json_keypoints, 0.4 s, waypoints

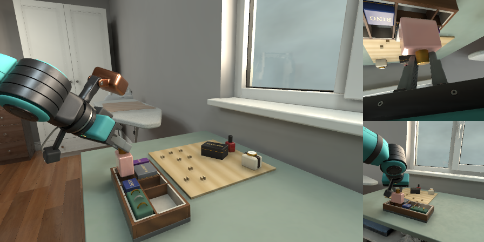R 657 43 127, 54 50 -67, -68 74 0, 21. Camera 685 -452 297, 24 94 -23, 97 -26 -3
{"arm": {"points": [591.8, -16.9, 207.5, 670.6, 28.4, 126.5, 643.0, 58.3, 126.6]}}

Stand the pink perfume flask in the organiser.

{"arm": {"points": [593.0, -16.3, 181.3, 667.8, 32.5, 99.7, 647.0, 55.2, 100.0]}}
